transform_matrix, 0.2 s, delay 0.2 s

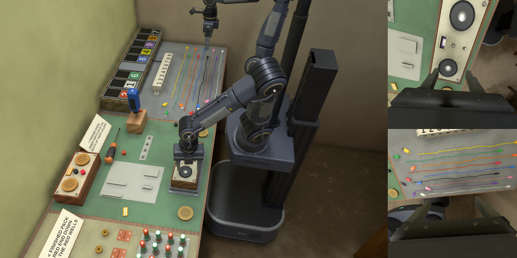R 323 -306 1093, 0 0 -100, 0 -100 0, 110. L 301 369 925, 0 0 -100, -98 -19 0, 66. Base. Camera 177 1069 1890, 10 -68 -72, -99 -17 2
right matrix: 1.000 0.000 -0.002 0.323 0.000 -1.000 0.001 -0.306 -0.002 -0.001 -1.000 1.093; gripper: 0.110
left matrix: 0.187 -0.982 -0.002 0.301 -0.982 -0.187 -0.001 0.369 0.000 0.002 -1.000 0.925; gripper: 0.066
base: 0.000 0.000 0.000

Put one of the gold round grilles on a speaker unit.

right matrix: 1.000 0.000 -0.003 0.322 0.000 -1.000 0.001 -0.307 -0.003 -0.001 -1.000 1.093
left matrix: 0.312 -0.950 -0.001 0.291 -0.950 -0.312 0.002 0.466 -0.002 0.000 -1.000 0.905
